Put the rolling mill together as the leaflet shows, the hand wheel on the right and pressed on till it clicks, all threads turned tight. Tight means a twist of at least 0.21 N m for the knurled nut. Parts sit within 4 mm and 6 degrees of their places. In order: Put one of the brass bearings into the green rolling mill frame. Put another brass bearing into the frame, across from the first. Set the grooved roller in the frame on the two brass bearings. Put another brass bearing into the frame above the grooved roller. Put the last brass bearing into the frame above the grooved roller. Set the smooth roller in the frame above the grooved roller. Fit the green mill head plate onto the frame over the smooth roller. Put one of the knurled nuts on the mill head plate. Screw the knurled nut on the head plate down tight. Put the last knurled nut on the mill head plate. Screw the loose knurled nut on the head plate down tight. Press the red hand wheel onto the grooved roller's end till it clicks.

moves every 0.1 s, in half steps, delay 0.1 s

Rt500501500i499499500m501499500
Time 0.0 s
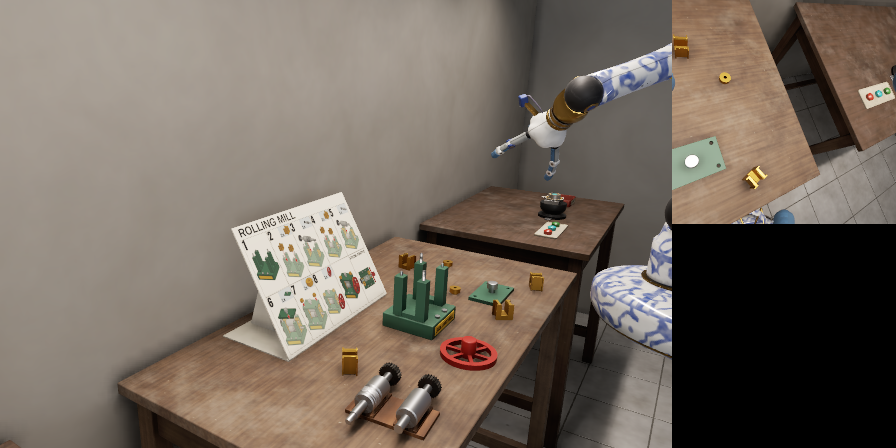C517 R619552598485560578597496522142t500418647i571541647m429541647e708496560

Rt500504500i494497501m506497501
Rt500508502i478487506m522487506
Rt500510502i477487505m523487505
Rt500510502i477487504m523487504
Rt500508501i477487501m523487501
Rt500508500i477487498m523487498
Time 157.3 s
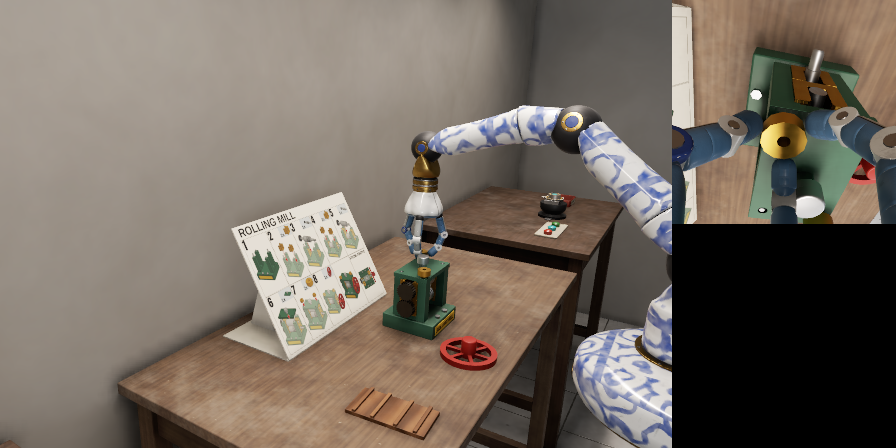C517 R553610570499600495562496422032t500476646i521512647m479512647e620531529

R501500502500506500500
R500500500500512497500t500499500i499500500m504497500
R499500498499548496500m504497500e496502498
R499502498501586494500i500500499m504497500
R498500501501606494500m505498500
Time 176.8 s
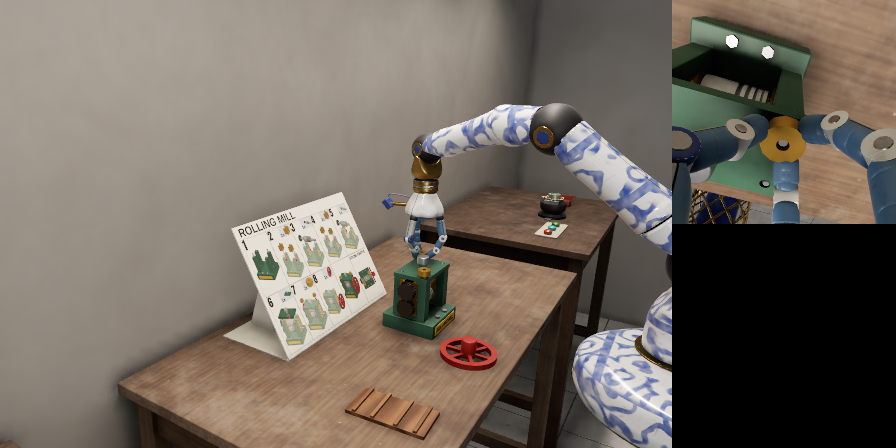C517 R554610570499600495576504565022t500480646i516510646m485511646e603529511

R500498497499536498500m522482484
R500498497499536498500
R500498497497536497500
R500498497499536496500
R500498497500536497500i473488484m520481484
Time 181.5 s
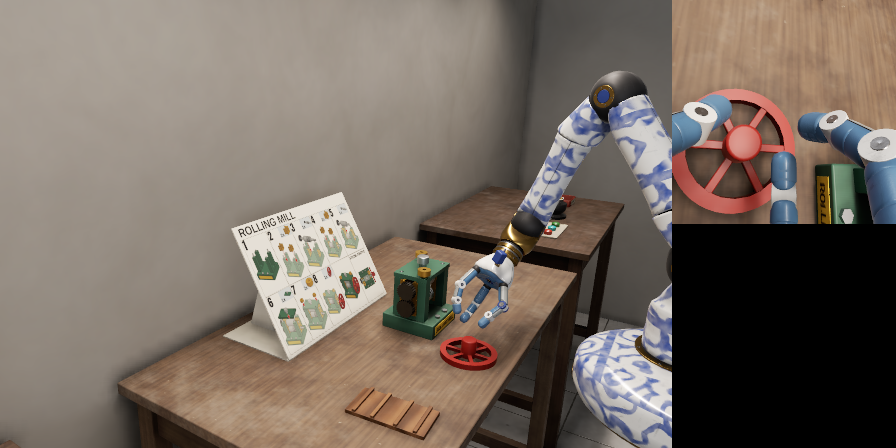C517 R571628521440567456440500580039t500453647i515509648m485509647e633514518

hold
hold
hold
R500520503
R498542507
R498552507
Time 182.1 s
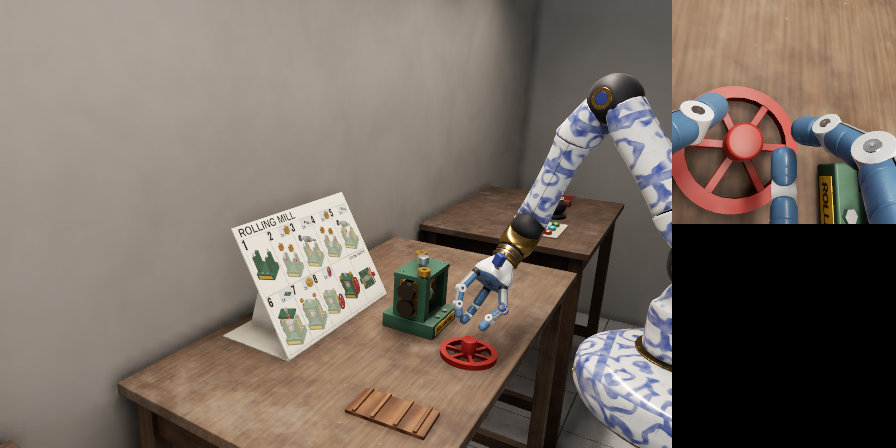C517 R571631521440567455440500580035t500452647i512507647m488507646e632515520

R498550504
R500540500
R503530497
R503516497
hold
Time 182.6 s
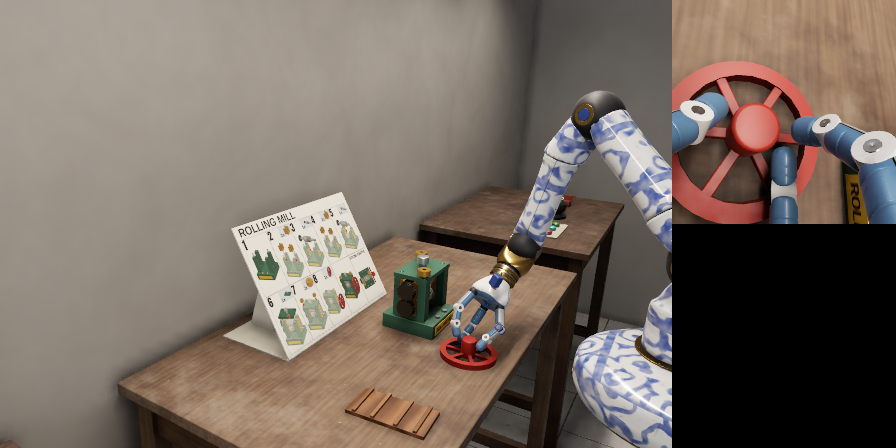C517 R571642522440567455440500580035t500452647i512507647m488507646e629524528

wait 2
R499502498t500505500i495497500m504498500
hold
Rt500505500i495497500m504498500
R500500500t500505500i495497500m504498500
R502500499t500506500i495497500m504498500
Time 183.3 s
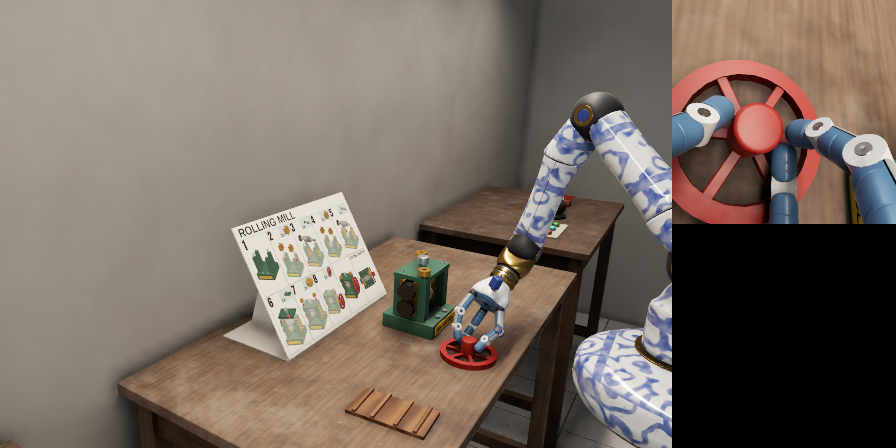C517 R571642521440567455440500580026t500456647i508505647m491505647e629524528

Rt500502500m504497500
Rt500504499i495497497m504498498
Rt500513496i484491488m515491489
Rt500524492i474486477m525486478
Rt500527490i470484472m529484473
Ri471484473m528485475
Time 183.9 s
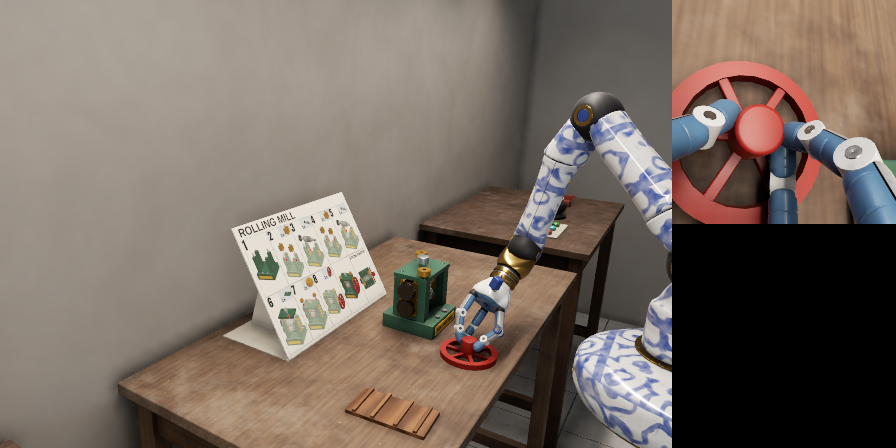C517 R571642521440567456440500580018t500461646i505502646m494502646e629524528

Rt500527491i471484474m529484475
hold
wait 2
R500474500499502498500
R501448502495508497500
R504420505485520494500
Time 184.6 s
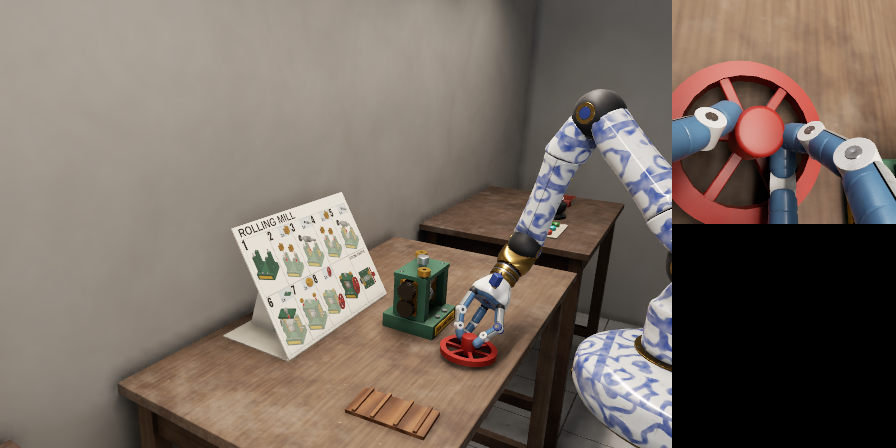C517 R571639521440567456442501581017t500462646i504502646m494502646e629523527

R505400512476532489500
R508392522465542485500
R512394534458546483500
R516404554455550483500
R519414567452554482500
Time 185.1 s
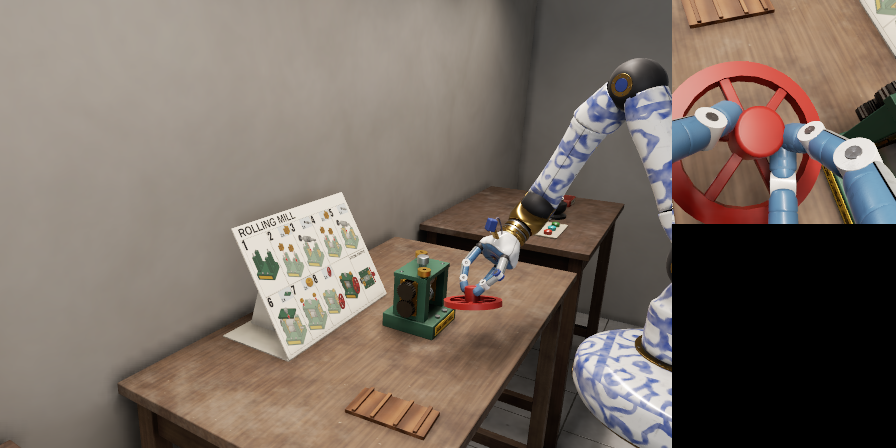C517 R573613527433563460474531592017t500462646i504502646m494503646e637509512

R523430582446556482500
R525446593443556484500
R528464604440556484500
R529478605439554485500
R526494608440552487500
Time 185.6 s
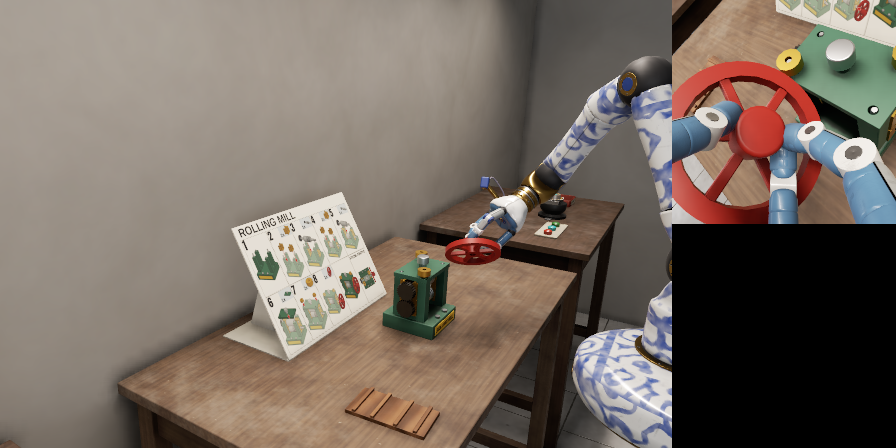C517 R580597551424556467525572564017t500462646i504502646m494503646e642508512

R519508608441552488500
R507528603440548490500
R495548595441546491500
R479572579445542493500i470483473
R466586559452538495500
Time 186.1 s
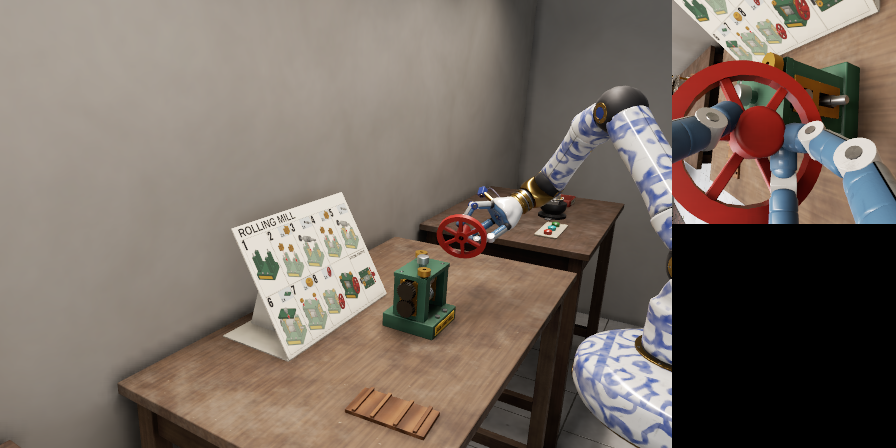C517 R582604579416548474549587502017t500462646i504502646m494503646e641521530

R455596537459530497500
R454596517469524497500e470570540
R475580495483514498500e478548523
R496556480
R506530482
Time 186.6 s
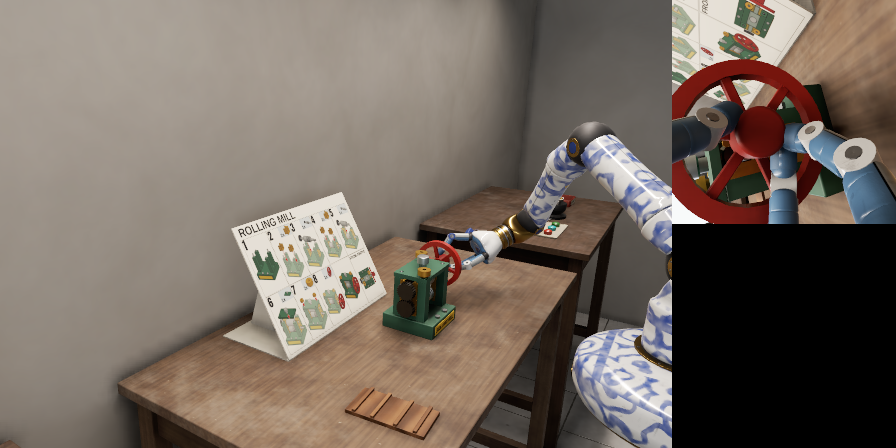C517 R573627584412543478548581468017t500462646i504502646m494503646e635540542

hold
R502500499
R502498499500502500500
hold
hold
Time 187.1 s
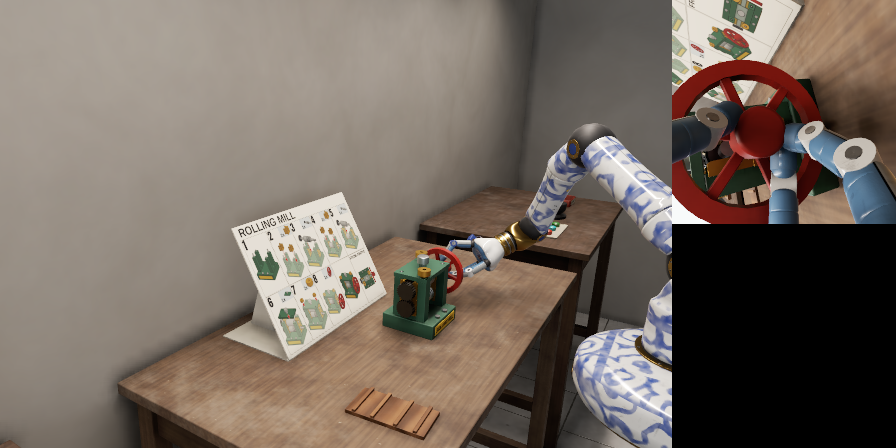C517 R574629583412543480548582468017t500462646i504502646m494503646e635541543

R496520495496494501500
R492540494494490502500
R490538490496492501500
R491522486498496501500
R492508484498498501500
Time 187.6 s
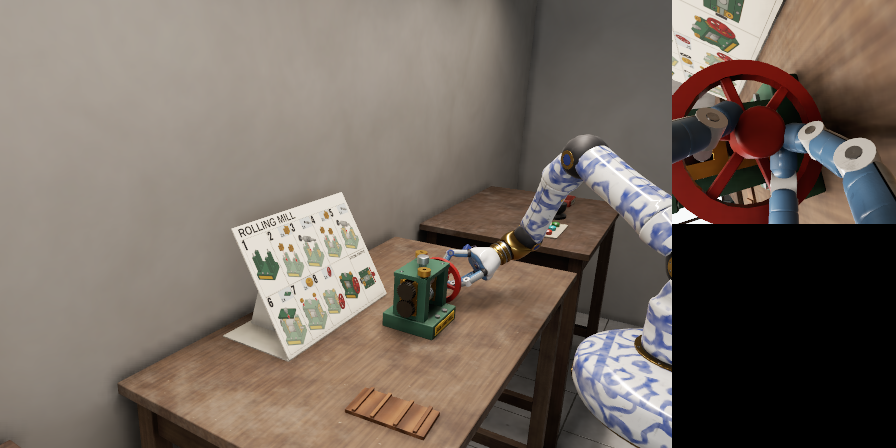C517 R572636581413542474549581468017t500462646i504502646m494503646e634547546

R491502486
R494498489
hold
hold
hold
R496498495
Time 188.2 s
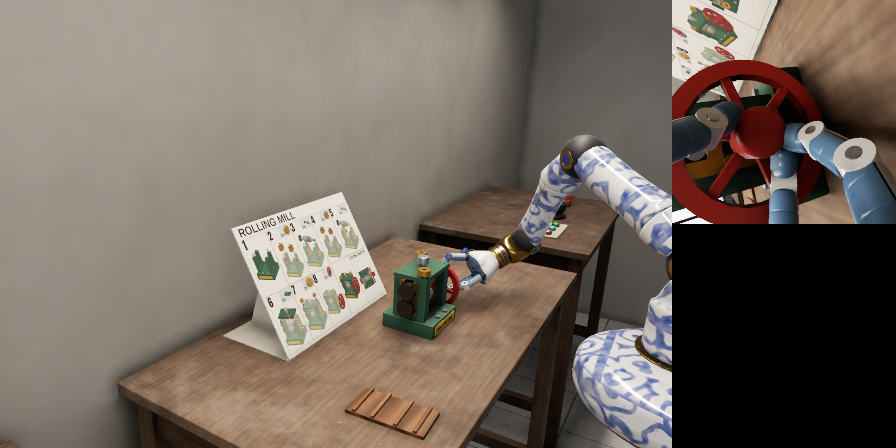C517 R571637579413542473549581468017t500462646i504502646m494503646e633547545

R494498489
R491498486
R491498486
R493498488
R494498487500500500500
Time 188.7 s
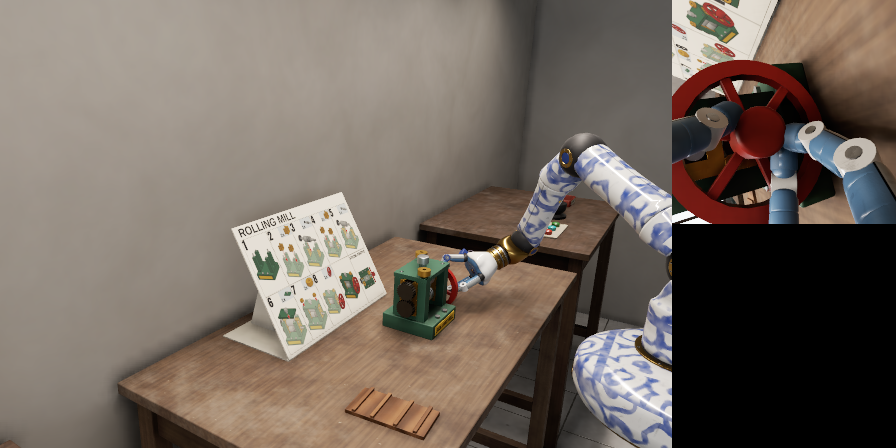C517 R569637576413542473549581468017t500462646i504502646m495503646e632546545

R493498488
hold
hold
R499498498
R504496505
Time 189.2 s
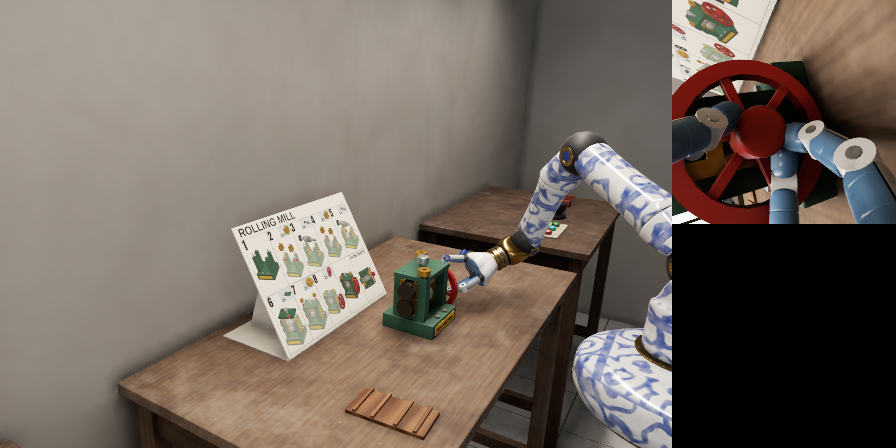C517 R569637576413542474549581467017t500462646i505502646m495503646e632545544

R505496509
R507498512500500500500
R509498511
hold
hold
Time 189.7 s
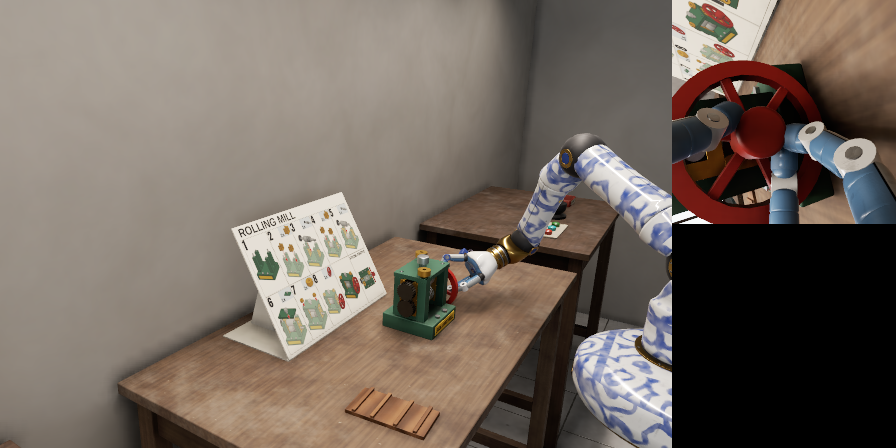C517 R570637577414542473550581468017t500463646i504503646m494504646e632546545

R504498505t500483500i503501499m495503500
Rt500479500i507503501m494503501
Rt500477500i507503500
Rt500489499i508503500m496502500
Rt500504500i506503500m497501500
Rt500509500i502501500m499500500
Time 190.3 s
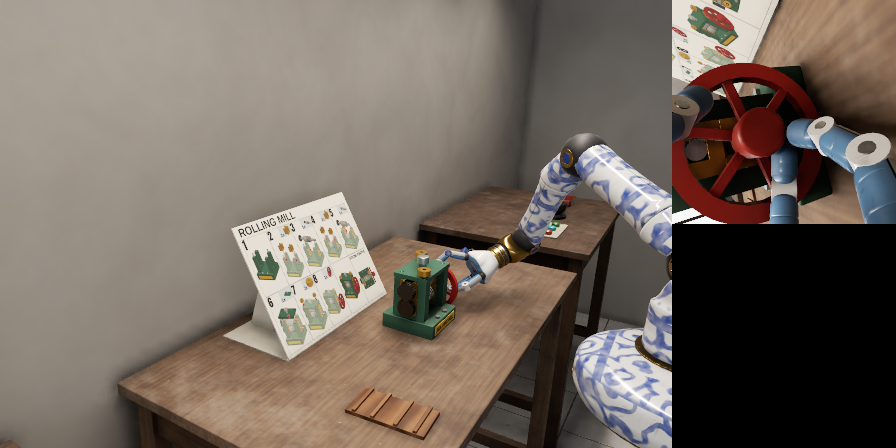C517 R570637578413542473549581468040t500441646i511506646m489507647e633546545

hold
Ri498499500
Rt500501501
Ri499500500
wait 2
R529486513t500513500i521512500m480512500
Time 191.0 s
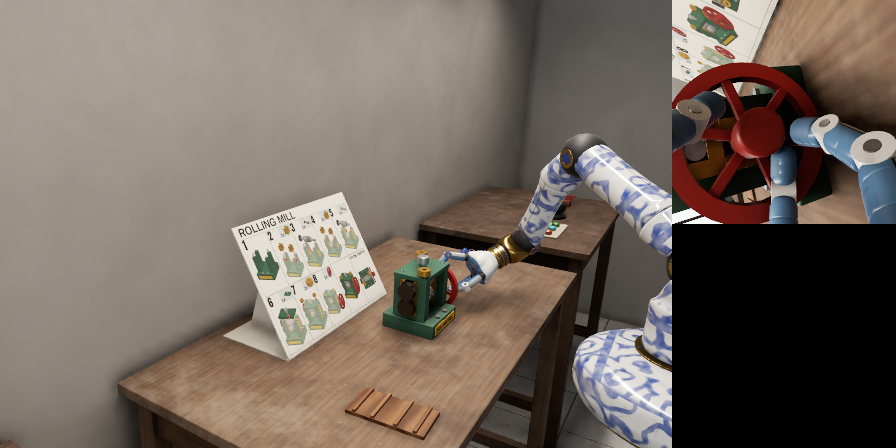C517 R570637578413542473549581467036t500450647i512507646m488507647e633546545

R557470523502502499500t500509500i524514500m476514500
R574452509507512496500
R574440483514524491500
R577442468517530489500
R577458465518528488500m499501500
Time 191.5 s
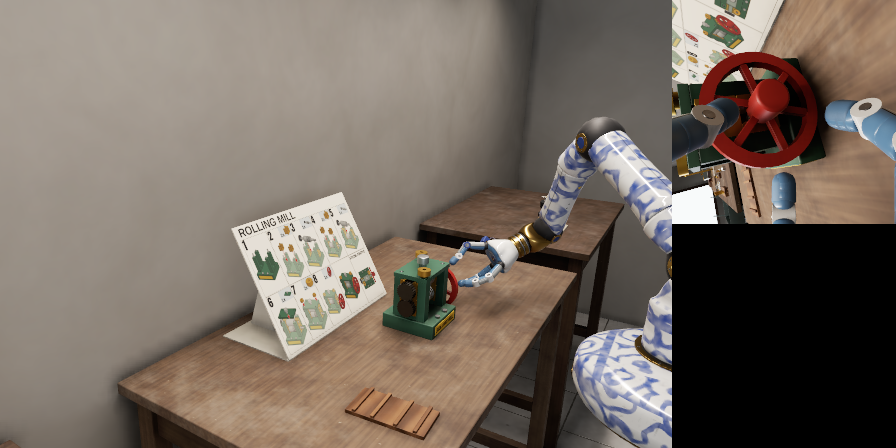C517 R584628579413546484549581467064t500459647i534520647m465520647e640534540

R570484471514524489500e519442451
R555504476509518492500
R530510486
R510506497500502497500
hold
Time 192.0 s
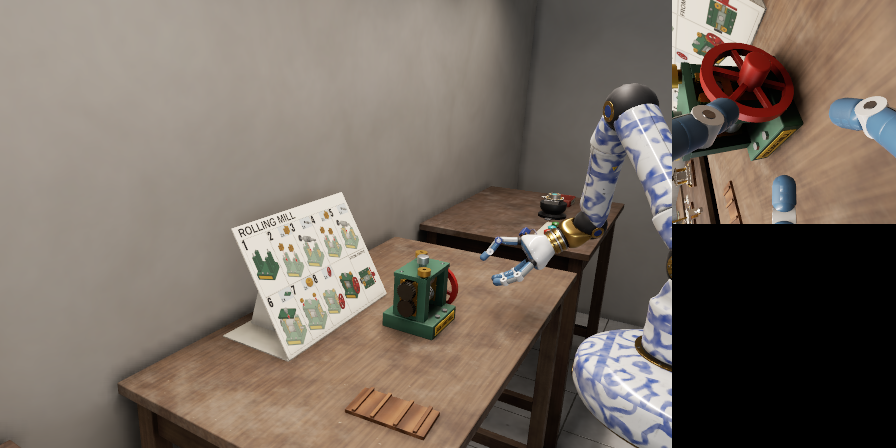C517 R600624573415553507548581467066t500459647i536521647m464521647e645520529

hold
hold
hold
hold
hold
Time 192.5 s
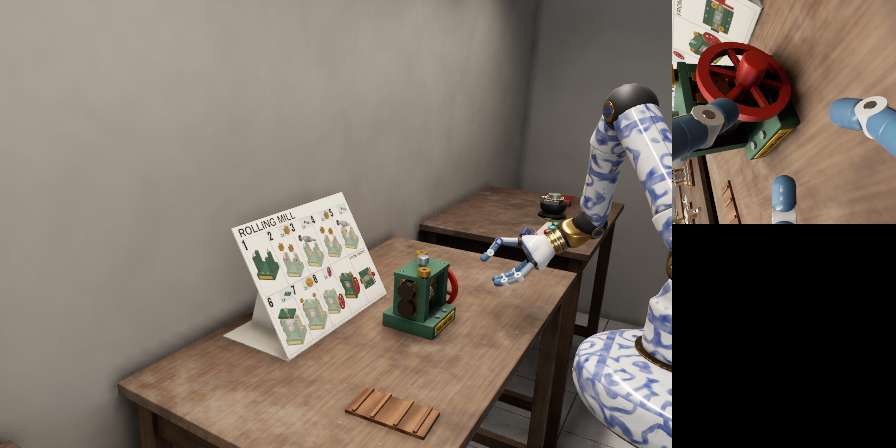C517 R600624573416554506549581467066t500459647i536521647m464521647e645520529

hold
hold
hold
hold
hold
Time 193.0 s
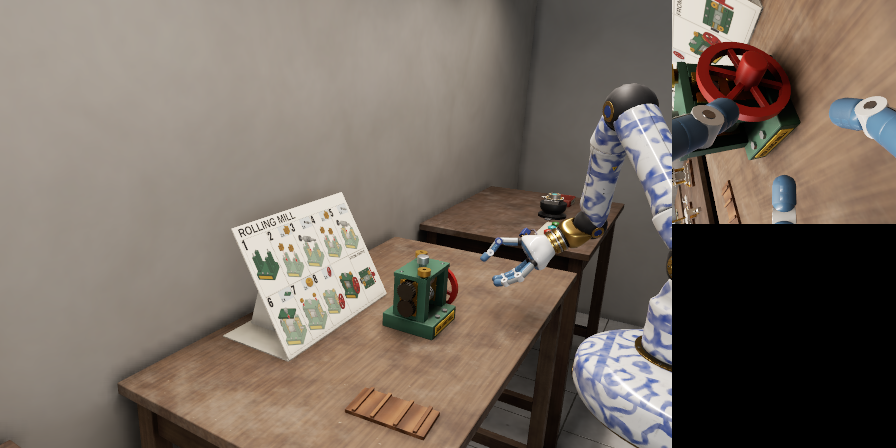C517 R600624573416554506549581467066t500459647i536521647m464521647e645520529

done
